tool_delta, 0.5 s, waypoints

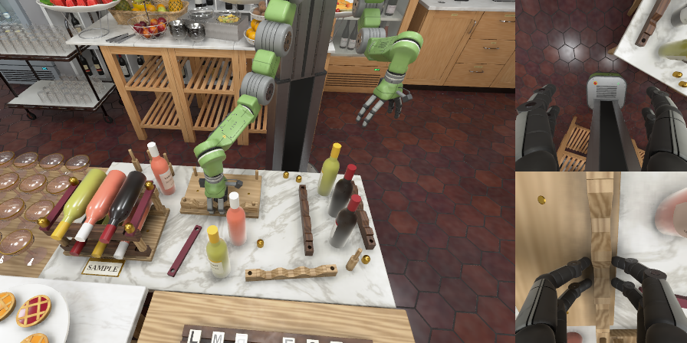R -137 772 562, 1 100 0, -6 0 -100, 30, tips 18 -23 146, 18 23 146, -18 23 146, -18 -23 146. L 455 571 824, 0 100 0, -93 0 -37, 126, tips 18 74 147, 18 -74 147, -18 -74 147, -18 74 147. Base. Camera 809, 0 73 69, 100 0 0

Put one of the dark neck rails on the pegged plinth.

R506500447500501491505t500498500i500503500m500502500r500497500 L500500500500500500500 B500500500
